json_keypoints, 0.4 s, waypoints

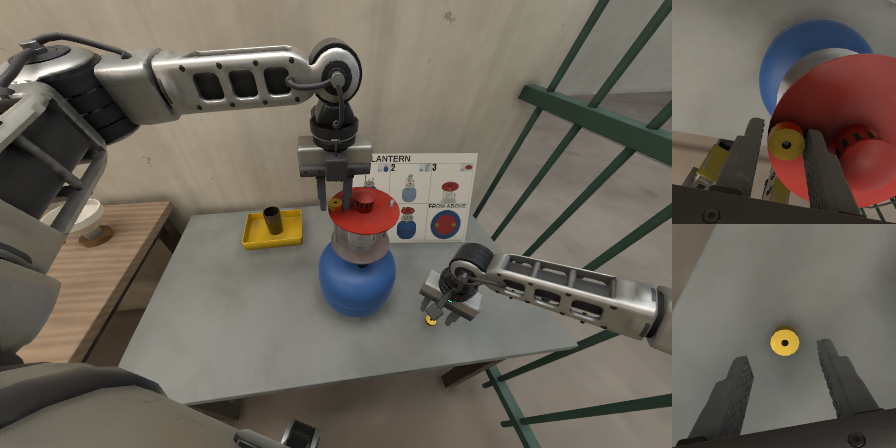R 418 -146 60, 0 0 -100, 31 95 -1, 51. L 432 121 339, 0 0 -100, 37 -93 0, 32. Base. Head 17 45. Camera 118 24 609, 68 20 -71, 29 -96 0
{"right": {"points": [417.7, -145.7, 180.3, 406.4, -179.9, 60.5, 428.6, -112.6, 60.1]}, "left": {"points": [431.6, 120.9, 458.9, 441.3, 97.2, 338.8, 422.3, 145.1, 338.9]}, "base": [0.0, 0.0, 0.000], "head": [0.293, 0.784]}

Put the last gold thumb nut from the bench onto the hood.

{"right": {"points": [417.8, -145.7, 180.4, 406.5, -179.9, 60.5, 428.6, -112.6, 60.2]}, "left": {"points": [431.8, 120.8, 459.2, 451.3, 115.1, 339.2, 412.5, 127.0, 339.2]}, "base": [-0.1, 0.0, 0.000], "head": [0.291, 0.783]}
